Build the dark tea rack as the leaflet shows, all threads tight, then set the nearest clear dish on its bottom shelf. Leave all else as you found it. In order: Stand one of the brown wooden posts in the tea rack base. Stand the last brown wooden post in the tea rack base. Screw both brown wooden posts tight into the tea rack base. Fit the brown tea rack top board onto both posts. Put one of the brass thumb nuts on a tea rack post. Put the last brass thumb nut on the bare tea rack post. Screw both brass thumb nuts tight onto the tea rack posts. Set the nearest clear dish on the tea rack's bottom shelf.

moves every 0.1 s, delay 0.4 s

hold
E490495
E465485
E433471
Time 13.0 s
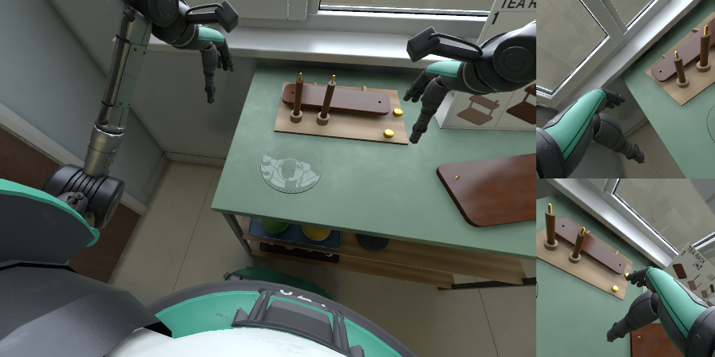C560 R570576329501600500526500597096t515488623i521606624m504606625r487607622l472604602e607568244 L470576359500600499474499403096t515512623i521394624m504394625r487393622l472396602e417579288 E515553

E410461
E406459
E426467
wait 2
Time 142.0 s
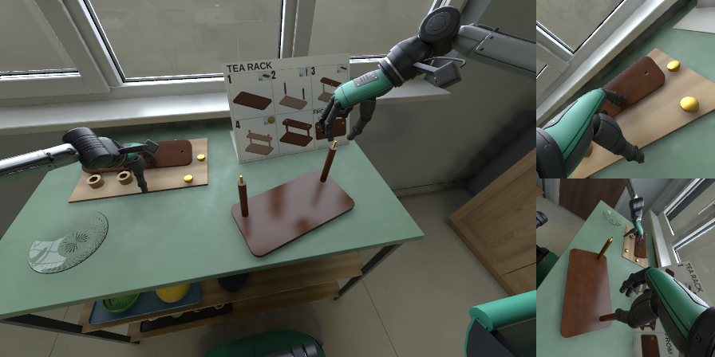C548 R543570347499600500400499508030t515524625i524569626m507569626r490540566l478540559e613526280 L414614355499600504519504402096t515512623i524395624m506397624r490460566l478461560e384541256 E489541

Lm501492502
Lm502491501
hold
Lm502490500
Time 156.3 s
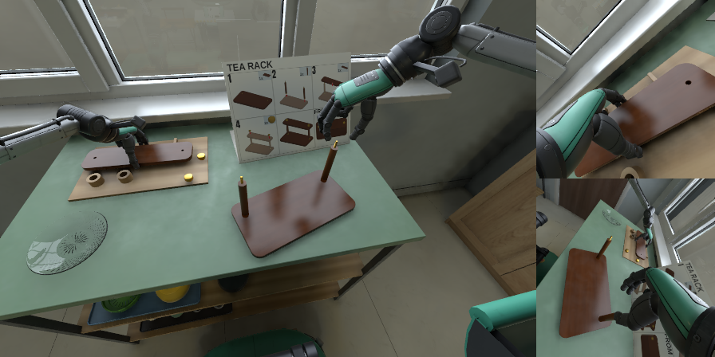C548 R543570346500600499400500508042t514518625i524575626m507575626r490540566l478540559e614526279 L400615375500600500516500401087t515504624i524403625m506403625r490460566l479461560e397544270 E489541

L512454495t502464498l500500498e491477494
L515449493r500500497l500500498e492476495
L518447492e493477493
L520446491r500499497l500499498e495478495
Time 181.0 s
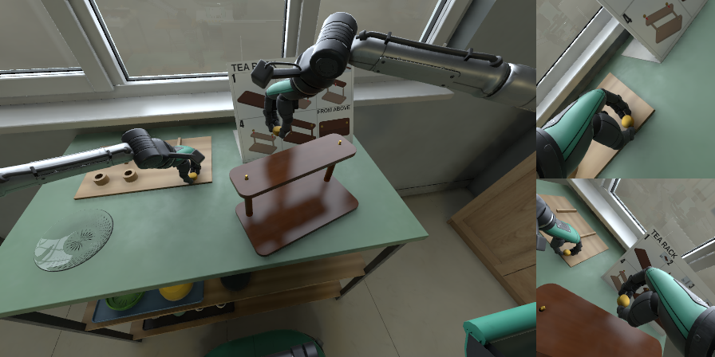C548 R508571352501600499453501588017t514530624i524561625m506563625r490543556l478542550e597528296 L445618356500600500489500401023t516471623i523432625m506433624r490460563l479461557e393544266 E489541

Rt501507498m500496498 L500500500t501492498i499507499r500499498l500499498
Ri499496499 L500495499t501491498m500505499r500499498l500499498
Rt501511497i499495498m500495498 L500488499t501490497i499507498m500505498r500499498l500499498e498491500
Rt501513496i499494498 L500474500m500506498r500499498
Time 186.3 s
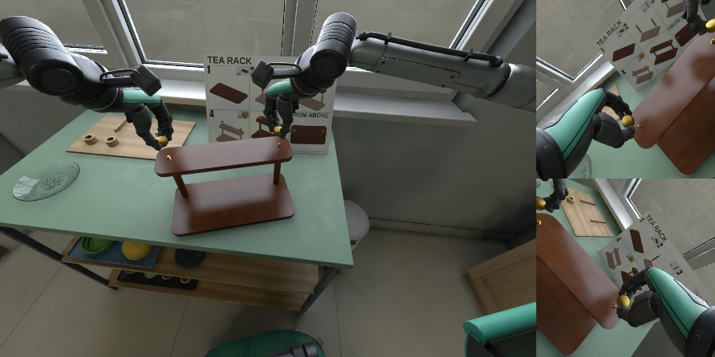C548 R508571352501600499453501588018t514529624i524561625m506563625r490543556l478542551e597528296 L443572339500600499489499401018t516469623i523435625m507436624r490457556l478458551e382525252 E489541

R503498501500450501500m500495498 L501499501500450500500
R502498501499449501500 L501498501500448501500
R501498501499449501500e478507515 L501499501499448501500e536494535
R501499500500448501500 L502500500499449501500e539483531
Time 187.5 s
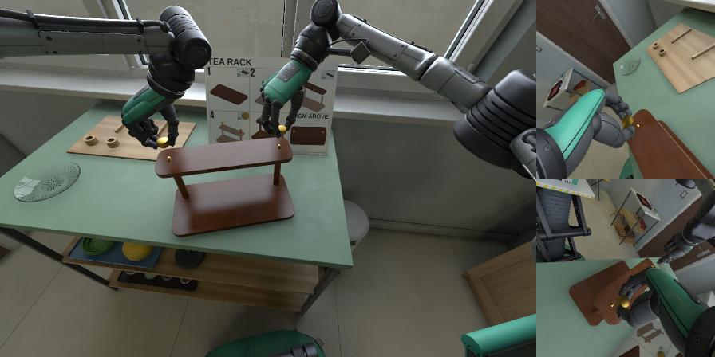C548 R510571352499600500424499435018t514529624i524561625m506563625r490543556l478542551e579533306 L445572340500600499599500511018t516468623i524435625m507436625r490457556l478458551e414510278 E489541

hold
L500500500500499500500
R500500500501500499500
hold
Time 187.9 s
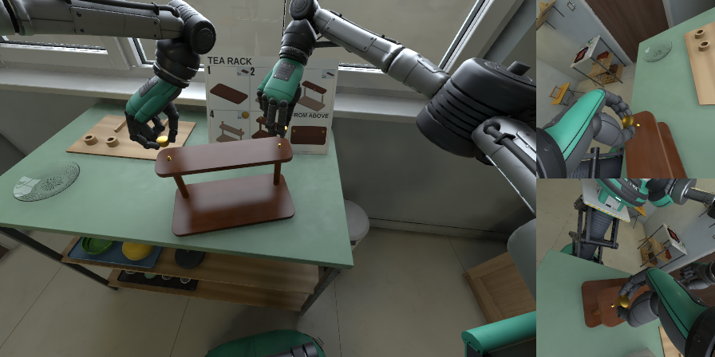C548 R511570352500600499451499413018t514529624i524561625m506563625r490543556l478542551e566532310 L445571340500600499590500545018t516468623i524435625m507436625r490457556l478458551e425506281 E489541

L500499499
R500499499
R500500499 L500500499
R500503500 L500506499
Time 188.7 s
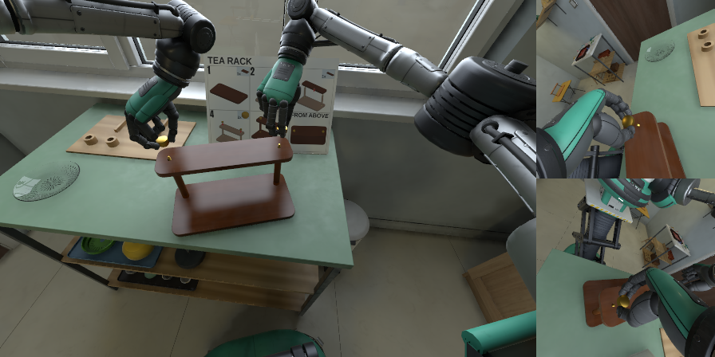C548 R511570352501600500453500412018t514529624i524561625m506563625r490543556l478542551e565532310 L445571340500600499589500546018t516468623i524435625m507436625r490457556l478458551e425506281 E489541

R499509500t500511497i499494498
R500505499
R500501499
hold
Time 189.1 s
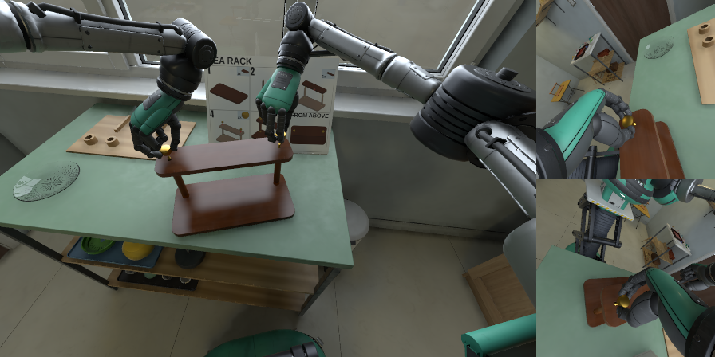C548 R510575352501600500452500412018t514529624i524561625m506563625r490543556l478542551e565534310 L444577339500600499589500546018t516468623i524435625m507436625r490457556l478458551e424508282 E489541

R500499500
hold
R500500500 L500500500
hold
R500501499 L501501500
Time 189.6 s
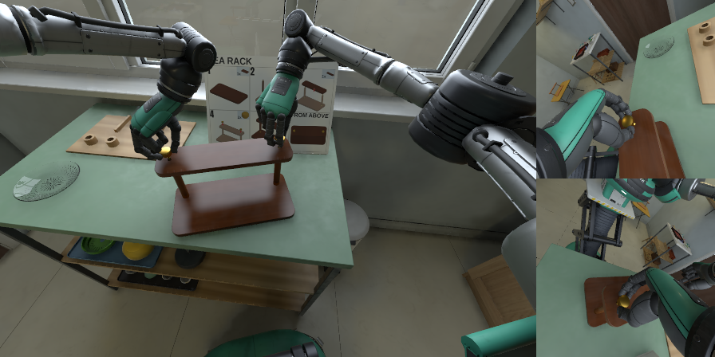C548 R510578352501600500452500412018t513529624i524561625m506563625r490543556l478542551e565535310 L444578339500600499589500546018t515468623i524435625m507436625r490457556l478458551e424509282 E489541

R500502499 L501502499
R500503500 L500502499
R500502500 L500502500
R500502500 L500502500
R500502499 L500502500
R500502500 L500502499
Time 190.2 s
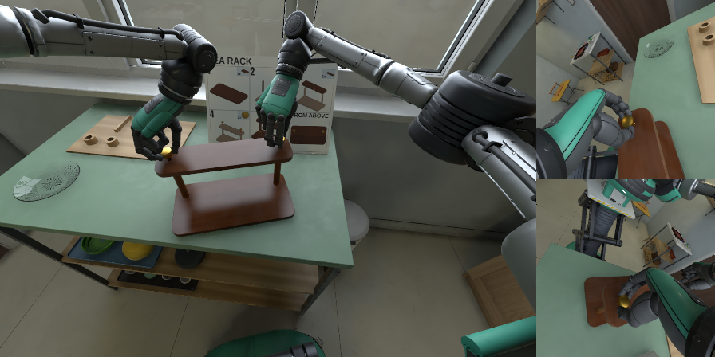C548 R510578352501600500453500412018t513529624i524561625m506563625r490543556l478542551e565535310 L444579339500600499589500546018t515468623i524435625m507436625r490457556l478458551e424509282 E489541

R500502500 L500502499
R500501500 L500502500
R500501500 L500502500
hold
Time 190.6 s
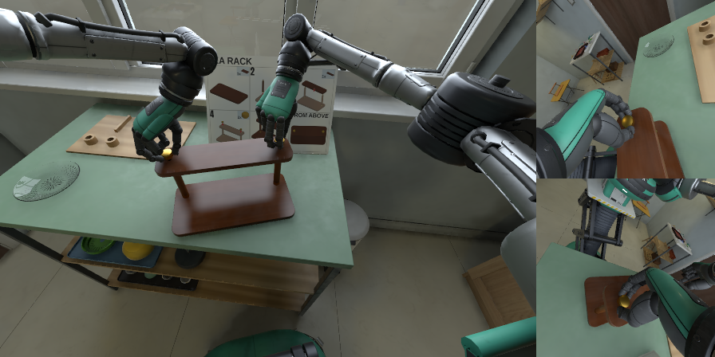C548 R510579352501600500453500412018t513529624i524561625m506563625r490543556l478542551e565536310 L444579339500600499589500546018t515468623i524435625m507436625r490457556l478458551e424510282 E489541

L500500499
hold
Rt502511497i499494498m500494498
Lt502489497
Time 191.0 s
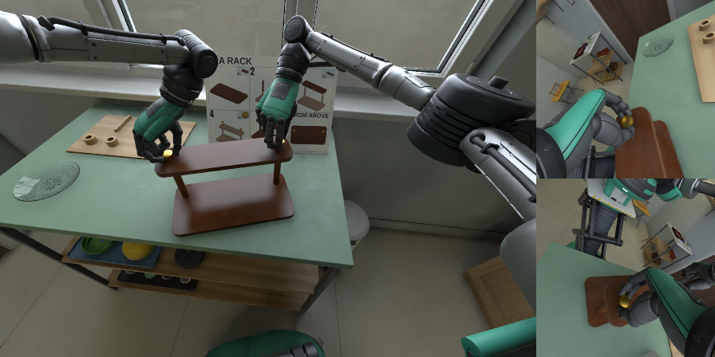C548 R510580352501600500453500412018t513529624i524561625m506563625r490543556l478542551e565536310 L444580339500600499589500546018t515469623i523435625m507436625r490457556l478458551e424510282 E489541

hold
R500500500500502500500 L500500500500502500500
R500500500500511500500 L500500500500511500500
R500500499500523500500 L500500499500522500500
R500500500500537500500 L501500499500537500500
R500500500500548500500e550504485 L501500499500548500500e476482483
R500500500501554500500 L501500498500554499500
R500499500501555500500t502512497 L501499498500555499500
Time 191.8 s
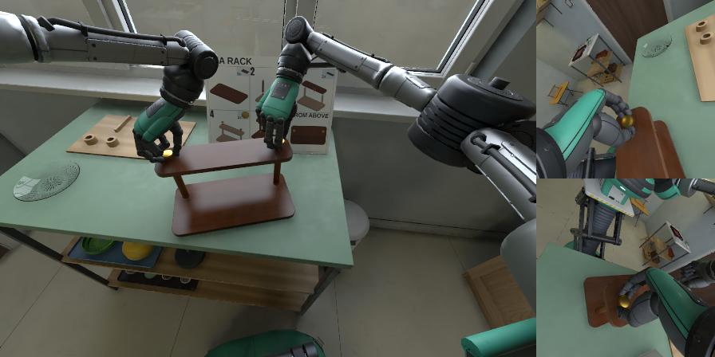C548 R510580352501600499448500415017t514529624i524561625m506563625r490543556l478542551e566537309 L444580339500600499591501541018t516469624i523435625m507436625r490457556l478458551e423510282 E489541

R499499500500555501500 L500499498500554499500e462491471
R499500501500555501500 L500500499501554500500
R499499500501553500500 L500499498501553500500e462500467
R499500500501551500500 L500499498500551499500t499489497
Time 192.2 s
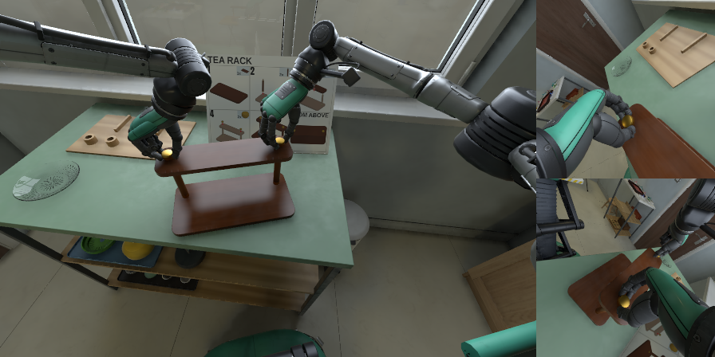C548 R510580352502600500408501460017t513529624i524561625m506563625r490543556l478542551e584538304 L444580339500600499598500481018t517469624i524435625m506437624r490457556l478458551e414504276 E489541

R499500500501550500500t503511498m500496499 L499500499500550499500
R499500500500550500500e498491502 L499499500500549499500e467523472
R499500501500548500500 L498499500501547499500
R498500501500545500500 L498499500501544499500
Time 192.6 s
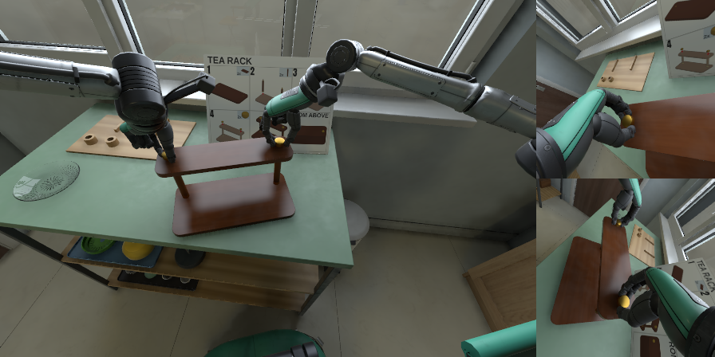C548 R509580352501600499406502535017t513529624i524560625m506562625r490543556l478542551e598536296 L444580338499600499558500418018t517468624i524435625m506436625r490457556l478458551e399502264 E489541

R499500501500542499500t503509498i499497499m500497499 L498499500500541499500
R499500500500541499500t503508498e473496517 L498499501500540499500
R499500501500541499500t503507498i499498499l501500500 L498499501500540499500
R499500501500543499500t503506499m500497499 L498499501501542500500e496540507
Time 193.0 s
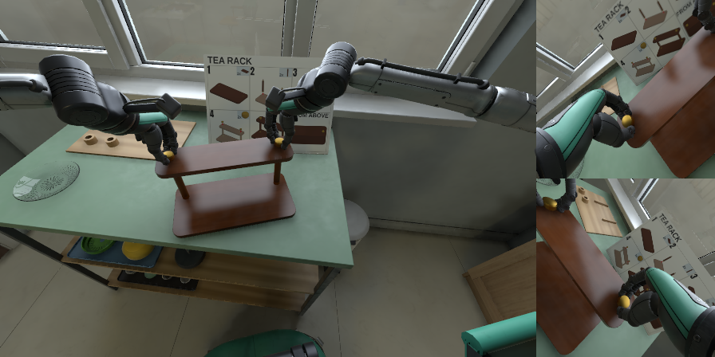C548 R509580352500600499450501586018t513528624i524560625m506563625r490543556l478542551e598533296 L444581338499600499492499400018t516468624i524435625m506436625r490457556l478458551e386509253 E489541

R500500500500547499500t503508498 L497500501500547500500
R500500500499551499500t503511497i500496499m500496498e456498517 L497500501500551500500
R500501500499553498500t503512497e451484515 L499500501500554500500
R501500500499555498500t502512497i499495499m500495498e450472511 L500500501500555500500
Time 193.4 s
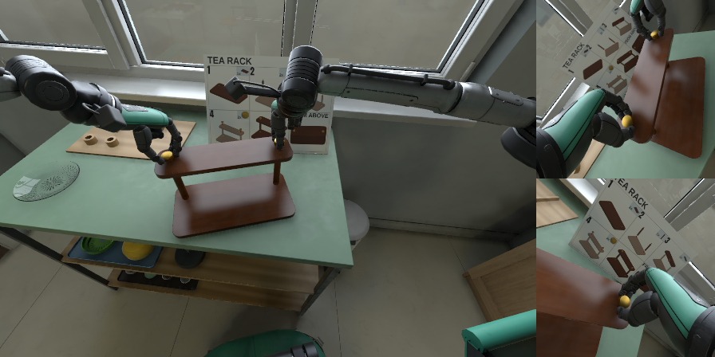C548 R509580353499600500505500600018t513528624i523560625m506563625r490543556l478542551e589532302 L444581338500600499439499420018t516469624i523435625m506436625r490457556l478458551e383516251 E489541

R501500500499555498500t503513497i499495499e451469506 L500500501499555500500
R502500500499553499500m500494498e454471502 L500500502499553501500
R502499500499544499500e463478499 L500500501500544501500
R501499500499532499500t503511497e475486497 L500500501500532501500
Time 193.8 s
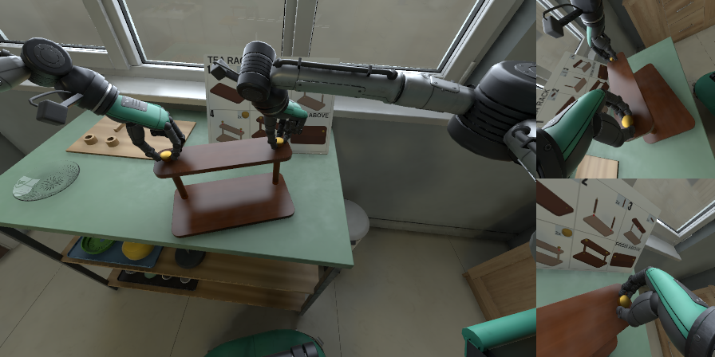C548 R509580353499600500567501574018t514529624i524560625m506563625r490543556l478542551e573530308 L443581338500600500403500477018t516468624i524435625m506436625r490457556l478458551e387528259 E489541

R501499500499518500500i499496499m500496499 L500500500500517501500
Rt502510498
Rt502509498i499497499
Rt502508498m500497499
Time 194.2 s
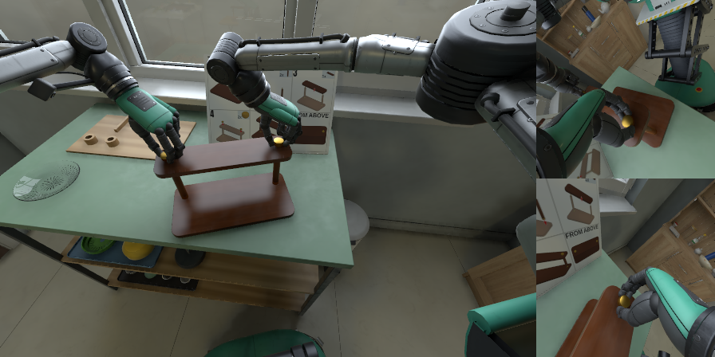C548 R509580353500600500599500512017t514529624i524560625m506563625r490543556l478542551e556519309 L443581339501600499411502546018t516468624i524435625m506436625r490457556l478458551e401530274 E489541

Ri499498499
Rt502507498 L499500500500500501500t499490496
R500499498t501504500i500499500m500499500 L500499500t499495498i500503499m500502499
R499497497t500501500i501500500m500501500e498494499 L501497500500500502500t500501500i500499500m500501500
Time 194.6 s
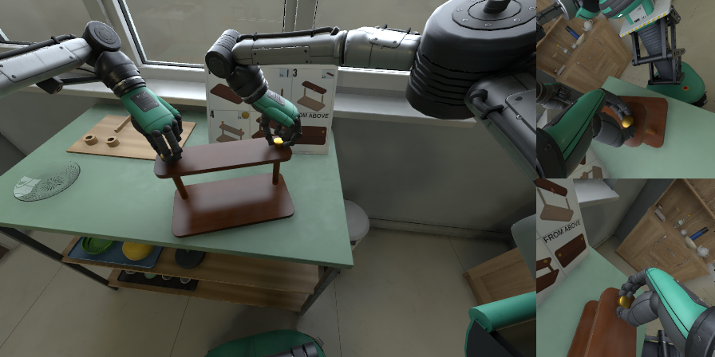C548 R510580354500600500600500497018t514528624i524560625m506563625r490543556l478542551e552518309 L443581339501600499419501559018t516468624i524435625m506436625r490457556l478458551e405530277 E489541

R498497497500493500500t500499500i500501500e501490498 L502497500501494501500m500499500
R499497498500483500500t500498500i500501500m500502500 L501497500501483501500t500501500i500498500m500498500
R500498498500469500500t500498500i499502500m500502500 L500498499501469500500t500501500i500498500m500497500e472497479
R500498499500456500500t500497500i500503500m500503500 L500499499501456500500t500503500i500497500m500496500
R500499499500448500500t500496500i500508500m500505500r500499504l500500502e535485493 L500499498501448499500t500503500e460495462
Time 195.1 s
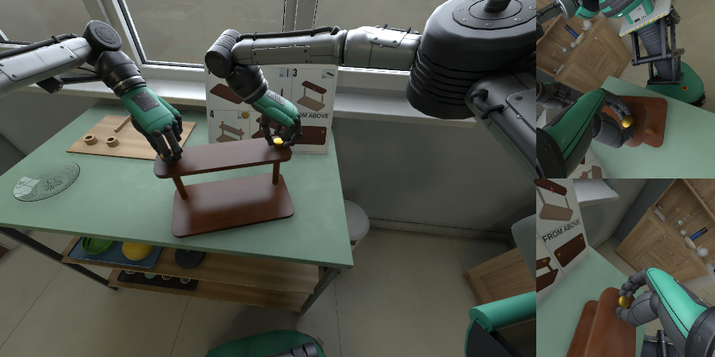C548 R509580353500600499600500497020t514527625i524561625m506563625r490543556l478542551e552517309 L443581339500600499419500559020t516469624i524434625m506436625r490457556l478458551e406530277 E489541

R501498500500446500500t501498500l500499503 L500498499501445499500i500499500
R501499499500446500500r501497504l501497504 L500499498501446499500t500503500m500499500r500502503l501502502e471489462
R501499500500447500500i500501500r500499505l501498505 L501499499501447499500m500499500r500501503l500501503
R501500500500450500500r500499505l500500503e544501485 L502499499502449499500t499502500r500502507l501502505
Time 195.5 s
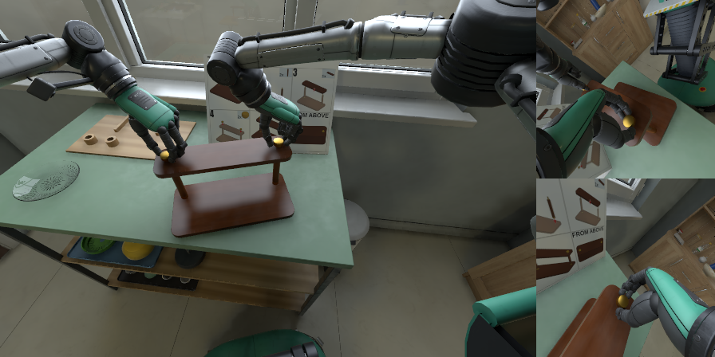C548 R509580352500600499593500536025t514525625i524564625m506566625r490543556l478542551e559512308 L443580339498600500403498524025t516472624i524431625m506433625r490457556l478458551e396528270 E489541

R502500500500454501500r500500504l500500503 L502499499502452499500l500501504
R502500500500456501500e538505483 L501499499501455499500r500500504e497480491
R501499501500457501500r500500501 L501499500501457499500r500500502l500500502
R501499501500457501500r500500501l501500501 L501499500501457499500r500500502e504494505
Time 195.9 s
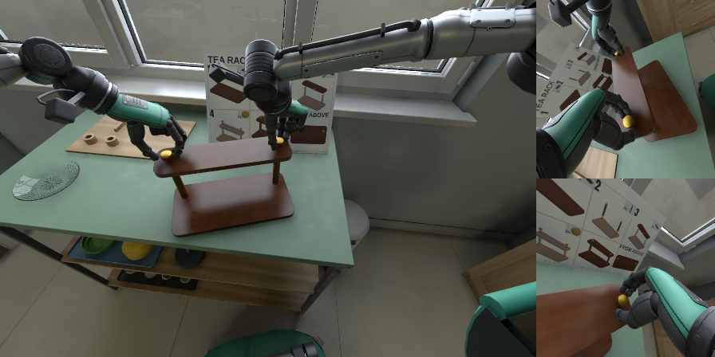C548 R509579352501600499543500590032t515523625i524571625m506570625r490540561l479539555e576509303 L443580339498600499413498450030t516475624i524430625m506430625r490458558l478459553e384524255 E489541

R502501501499457501500 L501500500501456500500l500500502
R502501502499457501500e517511491 L501500501500456500500i500499500
R501499503500458501500l500500501 L501498501501457501500r500501501
R500499502500459501500 L500500500500458501500l501500501
